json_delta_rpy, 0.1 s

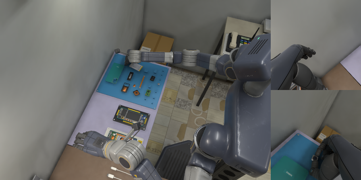R 684 -259 827, 26 9 -96, 32 -95 0, 4, tips 18 33 106, 18 60 108, 7 44 71, -10 40 63, -21 40 56. L 453 390 1157, 26 0 -97, -97 0 -26, 96, tips 15 12 123, 21 -106 124, 4 -106 125, -12 -107 122, -28 -104 102. Base. Camera 195 613 2029, 23 -50 -84, -88 -48 4

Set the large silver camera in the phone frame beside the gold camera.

{"right": {"position": {"x": -0.8, "y": 0.3, "z": 4.2}, "grip": 0.00, "ring": {"ring_x": 0.1, "ring_y": -0.3, "ring_z": -1.7}}}
